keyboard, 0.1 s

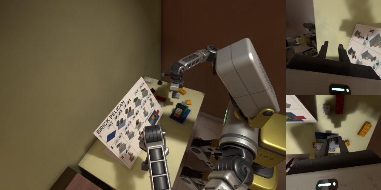R 143 725 658, 0 100 0, 30 0 95, 30. L -4 680 248, 0 100 0, -82 0 57, 33. Base. Camera 851, -6 73 68, 100 8 0

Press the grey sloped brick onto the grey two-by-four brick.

R> d5 s4 q6 x10
